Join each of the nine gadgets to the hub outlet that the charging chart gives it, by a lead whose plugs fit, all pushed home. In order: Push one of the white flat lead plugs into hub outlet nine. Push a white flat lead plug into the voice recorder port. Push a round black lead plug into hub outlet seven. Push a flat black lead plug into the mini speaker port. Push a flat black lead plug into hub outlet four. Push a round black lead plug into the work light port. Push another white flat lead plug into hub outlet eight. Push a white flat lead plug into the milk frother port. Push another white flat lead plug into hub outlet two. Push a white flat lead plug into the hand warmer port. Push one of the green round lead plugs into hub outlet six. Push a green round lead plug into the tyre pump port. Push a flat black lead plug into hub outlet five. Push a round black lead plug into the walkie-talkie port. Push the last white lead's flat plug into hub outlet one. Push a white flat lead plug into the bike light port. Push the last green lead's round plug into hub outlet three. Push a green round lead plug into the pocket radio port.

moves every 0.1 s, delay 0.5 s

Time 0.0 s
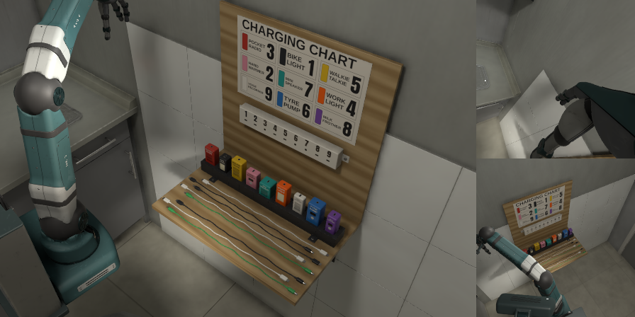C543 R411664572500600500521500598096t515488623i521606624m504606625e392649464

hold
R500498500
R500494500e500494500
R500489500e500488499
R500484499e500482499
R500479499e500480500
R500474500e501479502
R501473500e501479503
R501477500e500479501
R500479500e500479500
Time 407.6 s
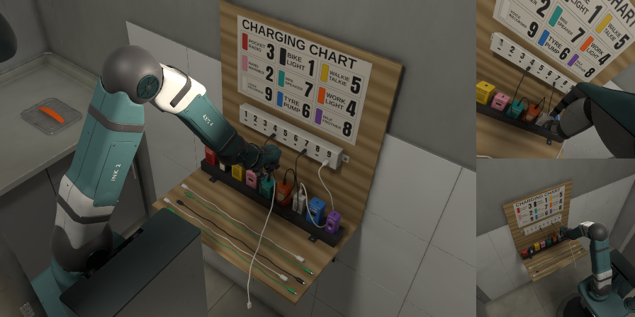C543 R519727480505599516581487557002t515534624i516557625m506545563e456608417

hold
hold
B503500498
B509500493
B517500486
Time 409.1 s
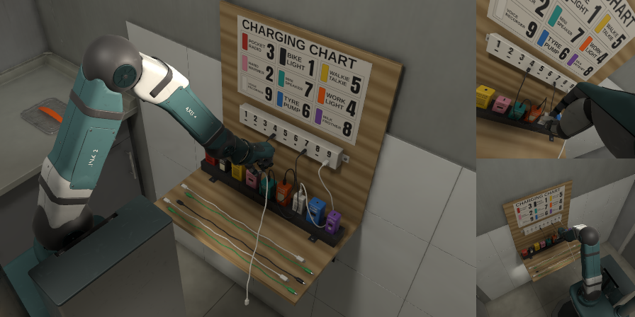C543 R514726483507599516587487548002t515534624i516557625m506545563e444608428

B573496443
B573496444
B572496445
B571496446
B569496448
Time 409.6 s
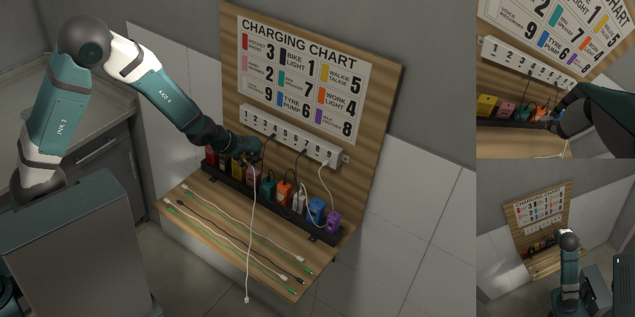C543 R507726490509599514594487531002t515534624i516557625m506545563e428608448

B565497450
B561497454
B557497457
B551498461
B545498467
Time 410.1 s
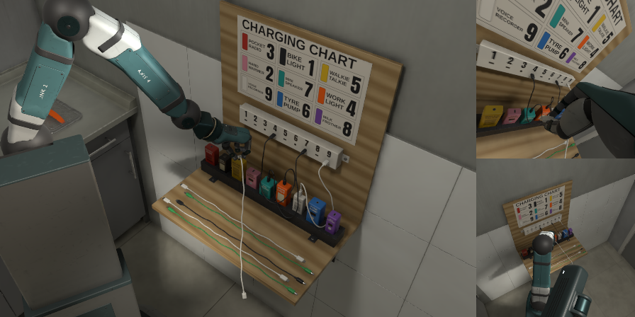C543 R500726500512599512599486511002t515534624i516557625m506545563e415608475

B538498471
B531499476
B523499484
R500500500 B515499489
B507499494
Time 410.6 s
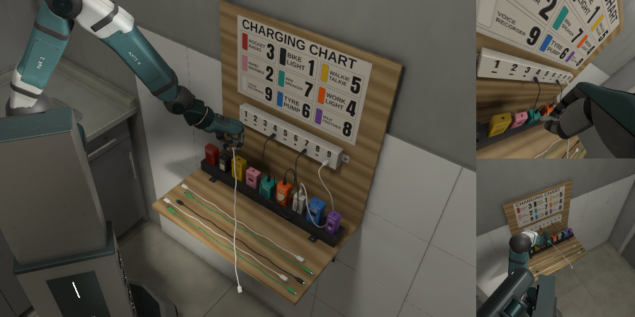C543 R496726509514599509599486494002t515534624i516557625m506545563e408608499

B502499492
B500499479
B500499461
R500500500 B500499447
R500500499 B500499437
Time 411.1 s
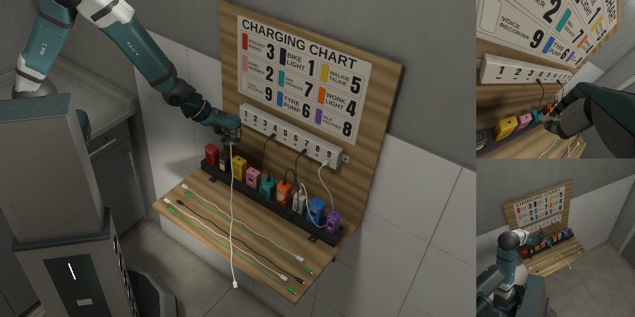C543 R495726514515599508598486486002t515534624i516557625m506545563e406608511

B499499431
B499499431
B500499437
B500499447
B500499462
